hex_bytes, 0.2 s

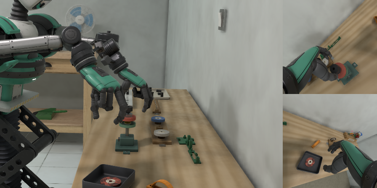R -78 284 997, 0 100 0, 88 0 -48, 53, tips 14 13 125, 24 80 126, 6 81 126, -10 40 66, -22 38 59. L -10 344 1337, 0 100 -1, -99 0 16, 63, tips 16 -3 124, 24 -81 126, 6 -81 125, -10 -39 64, -21 -39 60. Base. Camera 1282, 1 22 98, 100 -4 0

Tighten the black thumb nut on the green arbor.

8008008008008008007268008008008008008008008008008008008008008008007CB7398008008008007417FD7E37FD8008008008008008008017F380E800800800800800800
